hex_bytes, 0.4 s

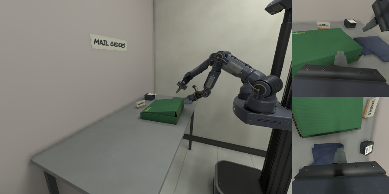R 345 360 1485, -52 83 20, -77 -55 31, 0. L 373 378 1276, -64 42 65, 71 0 70, 0. Base. Camera 520, -1 27 96, 100 2 0

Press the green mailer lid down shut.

6C18467435327AF848FFF8446048638815F57C2F5B800800800
